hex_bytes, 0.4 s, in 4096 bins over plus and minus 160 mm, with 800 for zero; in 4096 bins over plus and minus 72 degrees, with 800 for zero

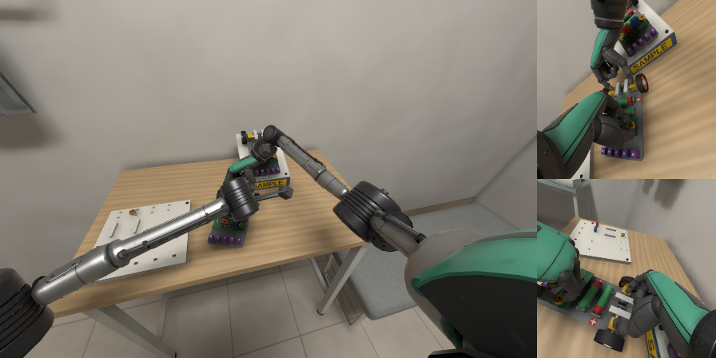R -84 444 470, -5 94 -33, -99 -1 12, 36, tips 16 11 124, 15 82 125, 6 43 75, -10 40 66, -21 39 59. L -62 443 351, 0 100 0, 31 0 -95, 3, tips 14 -35 123, 16 -61 124, 6 -44 70, -9 -40 62, -21 -39 56. Base. Head -24 34. Camera 1346, 2 63 78, 100 -3 0

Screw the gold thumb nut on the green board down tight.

800800800800800800A528008008008008008008008008008008008008008008007F08098107F8800CECFFF8057F17FB8008008008047FC7C87F57FB7CF7FC8027EA800800800800800
